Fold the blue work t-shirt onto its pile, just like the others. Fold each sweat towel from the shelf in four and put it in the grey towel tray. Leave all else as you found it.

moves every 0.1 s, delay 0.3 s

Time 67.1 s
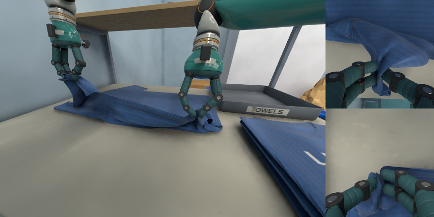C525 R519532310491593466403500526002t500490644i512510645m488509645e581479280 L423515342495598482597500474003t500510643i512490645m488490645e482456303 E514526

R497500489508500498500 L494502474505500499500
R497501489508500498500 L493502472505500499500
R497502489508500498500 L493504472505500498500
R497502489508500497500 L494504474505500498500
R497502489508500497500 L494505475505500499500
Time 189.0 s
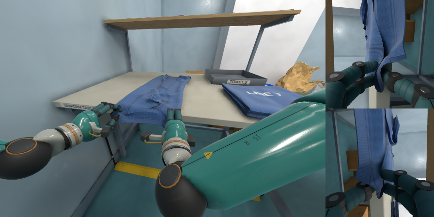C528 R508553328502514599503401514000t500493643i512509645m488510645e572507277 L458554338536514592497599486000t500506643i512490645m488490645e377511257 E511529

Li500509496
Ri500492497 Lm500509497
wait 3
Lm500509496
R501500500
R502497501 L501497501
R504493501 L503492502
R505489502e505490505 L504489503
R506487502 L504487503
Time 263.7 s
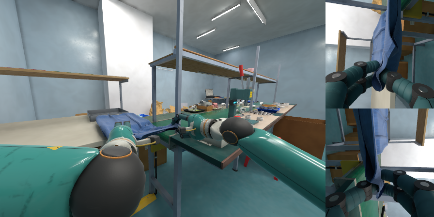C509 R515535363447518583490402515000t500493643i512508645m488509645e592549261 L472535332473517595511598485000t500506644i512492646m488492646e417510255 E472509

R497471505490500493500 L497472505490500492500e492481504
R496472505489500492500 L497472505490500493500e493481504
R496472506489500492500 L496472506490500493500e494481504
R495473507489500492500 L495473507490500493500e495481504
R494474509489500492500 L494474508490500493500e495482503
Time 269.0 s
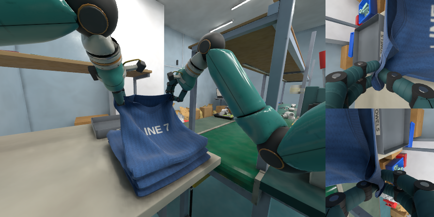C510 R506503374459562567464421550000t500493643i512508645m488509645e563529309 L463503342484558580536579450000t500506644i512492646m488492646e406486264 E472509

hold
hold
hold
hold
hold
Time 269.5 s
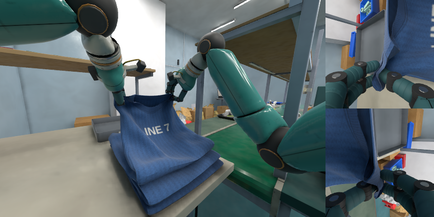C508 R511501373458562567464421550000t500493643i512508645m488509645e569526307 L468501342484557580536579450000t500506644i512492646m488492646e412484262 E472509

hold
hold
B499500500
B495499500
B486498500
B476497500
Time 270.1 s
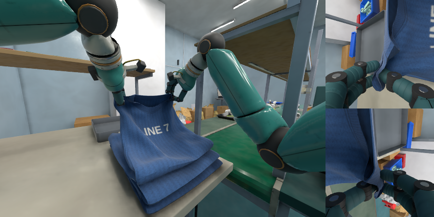C508 R510501373458562567464421550000t500493643i512508645m488509645e568526308 L468501342484557580536579451000t500506644i512492646m488492646e412484262 E471509

B467496500
B459494500
B452493500
B445492500
B440492500
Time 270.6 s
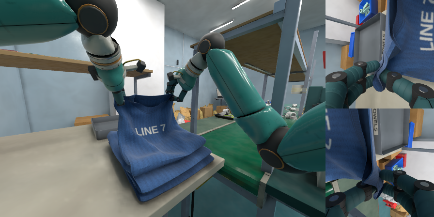C510 R516505363458562567464421550000t500493643i512508645m488509645e574531298 L473506332484558580536579451000t500506644i512492646m488492646e418488252 E472509

B436492500
B434491499
B433491499
B432491500
B432490500
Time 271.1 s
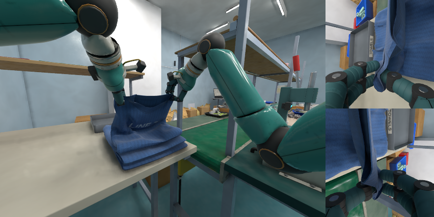C508 R519507364459562567464421550000t500493643i512508645m488509645e577532298 L476507332484557580536579450000t500506644i512492646m488492646e420490253 E472509

B436491500
B440492500
B444492500
B450493500
B458494500
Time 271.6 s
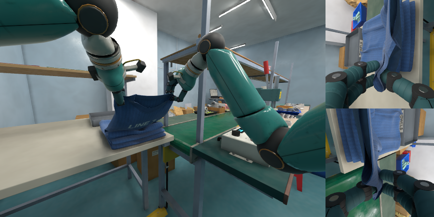C509 R513505366458561567463421549000t500493643i512508645m488509645e573531299 L470505334483557580536579451000t500506644i512492646m488492646e417488252 E471509

B465495500
B474497500
B483498500
B492499500
hold
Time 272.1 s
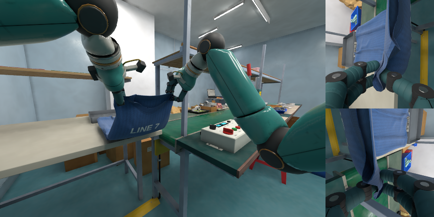C509 R510506367459561567464421550000t500493643i512508645m488509645e568531300 L467506336484557580535579450000t500506644i512492646m488492646e411489256 E471509

hold
hold
hold
hold
hold
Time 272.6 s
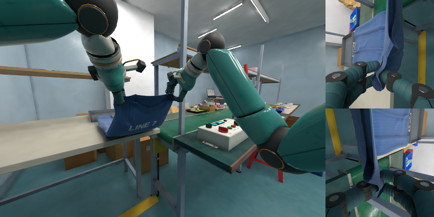C509 R506508373458562567463421550000t500493643i512508645m488509645e565534307 L464508341483558580536579451000t500506644i512492646m488492646e408491261 E472509

hold
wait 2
R503504497 L503504497499500499500
R506509493499500499500 L506509494
R509513490498500498500 L508513491498500499500
R510514489497500498500 L509514490498500498500
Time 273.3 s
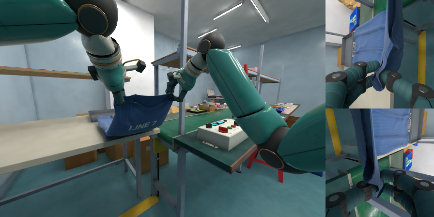C509 R507508372458562567463421550000t500493643i512508645m488509645e565534307 L464508341483558580536579451000t500506644i512492646m488492646e408492261 E471509

R510515489 L510515489498500498500
R509515490498500499500 L509515490498500498500
R508513491498500499500 L508513491498500498500
R507511492498500499500 L507511492498500499500
R504506495 L504506495
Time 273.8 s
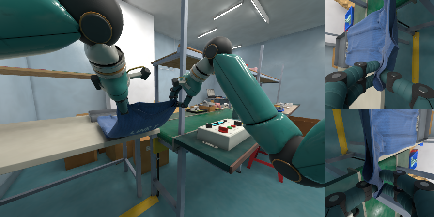C509 R512516367460565565462424552000t500493643i512508644m488509645e570539301 L469516336485561578538576448000t500506644i512492646m488492646e410497261 E472509

hold
R500500500
hold
L500500500
hold
B502500500
B508501500
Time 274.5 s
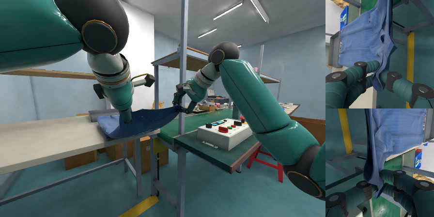C509 R514520364460567563461426554000t500493643i512508644m488509645e572540299 L471519333486563577539575446000t500506644i512492646m488492646e411499260 E472509

B517502500
B527504500
B536505500
B544505500
B551506500
B556507500
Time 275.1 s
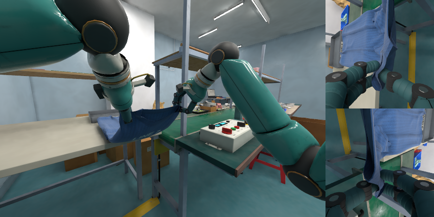C509 R512517366461567564462425555000t500493643i512508644m488509645e569538300 L469517335487562577539575446000t500506644i512492646m488492646e408497264 E471509

B561508500
B565508500
B568509500
B569509500
B568509500
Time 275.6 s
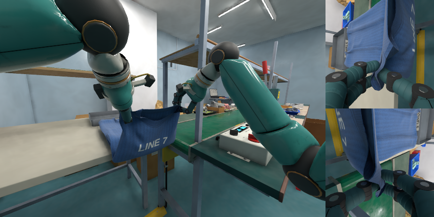C509 R512516369460567563460426554000t500493643i512508644m488508645e568537307 L469516337486563577540575447000t500506644i512492646m488492646e407496268 E471509

B567508500
L500500500 B563508500
B559507500
B554507500
B547506500
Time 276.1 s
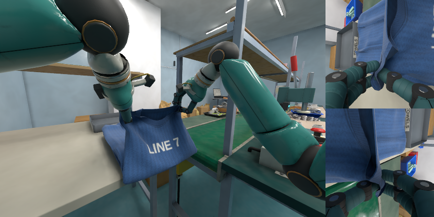C508 R515518370461567563461426554000t500493643i512508644m488509645e571539307 L472518339487563577539574446000t500506644i512492646m488492646e410498270 E472509

B539505500
B531504500
B522503500
B513502500
hold
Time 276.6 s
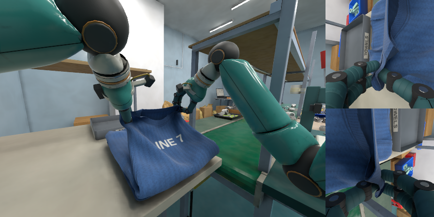C510 R517517364461567563461426554000t500493643i512508644m488508645e574537299 L474517333486563577539574446000t500506644i512492646m488492646e414496261 E472509

hold
hold
hold
hold
hold
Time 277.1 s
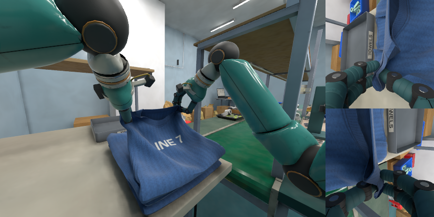C508 R518512365461567563461426554000t500493643i512508644m488508645e576533299 L475512333487563577539575446000t500506644i512492646m488492646e415492261 E472509

hold
R499501502498500499500 L499501502498500499500
R497504505497500498500 L497504505497500498500
R495506507495500496500 L495506507495500496500
R494507508494500495500 L493507509494500495500
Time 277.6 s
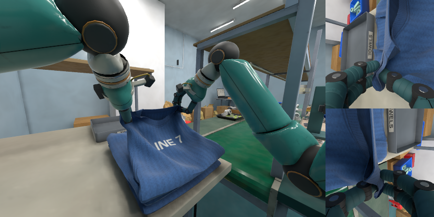C508 R518512365461567563461426555000t500493643i512508644m488508645e575533300 L475512334487563577539574446000t500506644i512492646m488492646e415492262 E472509

R493507510492500494500 L492508510492500494500
R493509512491500494500 L492510511491500494500
R492509513491500494500e494483517 L492509512491501493500
R492510512491500493500e499480519 L492510512491501493500
R493510511491500493500e500478519 L492510512491500493500
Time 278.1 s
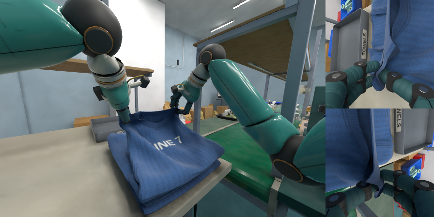C508 R515516369467577555455436562000t500493643i512508644m488508645e571527307 L472516338492572569545564438000t500506644i512492646m488492646e414493261 E471509

R493511511490500493500e499478518 L492511512491500493500
R492509512491500494500e497477517 L492509512491500493500
R492510511491500494500e495477516 L492510511491500493500
R493510511491500494500e493477515 L493510510491501493500
R493511511491500494500e491477514 L493511510491501493500
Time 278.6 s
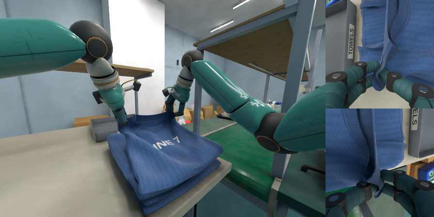C508 R510523376479590538447456573000t500493643i512508644m488508645e570515316 L467523345504584553553544427000t500506644i512492646m488492646e415493262 E471509

R493511511491500494500e489477514 L492511511491500493500
R493511511491500494500e486478513 L492511510492500493500
R493511511491500493500e480480510 L493511510492500493500
R493510510491500493500 L492510510492500493500t500488494
R493511509491500494500 L493510511491500492500
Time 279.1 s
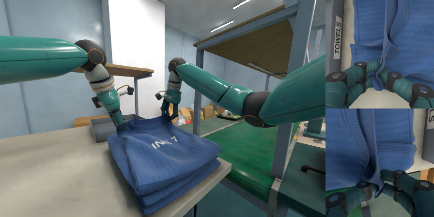C508 R507529381489597524443475578000t500493643i512508644m488508645e564503324 L464528350515591540556525421000t500506644i512492646m488492646e419492264 E472509

R493512509491500494500 L493512510491500493500
R494510509492500494500 L494510509493500494500
R495508507493500495500 L494509507494500495500
R496507505495500496500 L496507505495500496500
R498505504497500497500 L497505503496500497500
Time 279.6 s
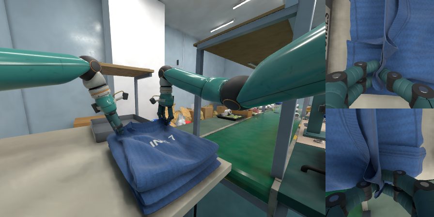C508 R504534386502600506441496581000t500493643i512508644m488508645e549493327 L461534355528593524558504419000t500506644i512492646m488492646e428488269 E472509

R499503502 L498503502
hold
R500501500500500500500
hold
hold
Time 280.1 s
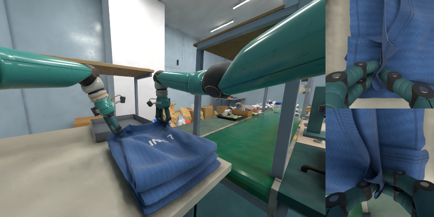C508 R502537388507600499441505581000t500493643i512508644m488508645e541488328 L459537357533593518558495419000t500506644i512492646m488492646e435484272 E472509

R499500501499500500500m500492497 L499500500500499499500t500489494
Rt500502499i500500499m500499499 Lt500497497i500502498m500502498
Rt500487502i500513502m500512501 L499500501t500513500i500488500m500488500
Rt500477502i500521502m500521501 L499499501t500524502i500479501m500479501
R500499501501500501500t500476502i500521502m500520501 L499499501501500501500t500525502i500478501m500479501
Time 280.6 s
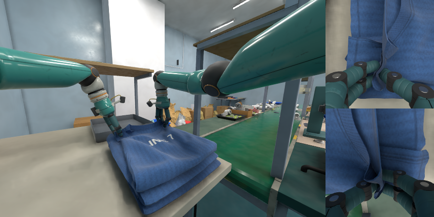C508 R502537388507600498442506581000t500492643i512508644m488508645e540487328 L459537357534592518559494419000t500507644i512492646m488492646e434484272 E471509

R499499502t500486501i500513501 L498500501t500515501i500486500
R498499503502500501500 L497500502501500501500i500494500m500494500
R497499503502500501500t500499500 L498498502502500501500t500501500i500499500
R498499503502500501500 L498499502502500502500
R498499502502500502500 L497499502
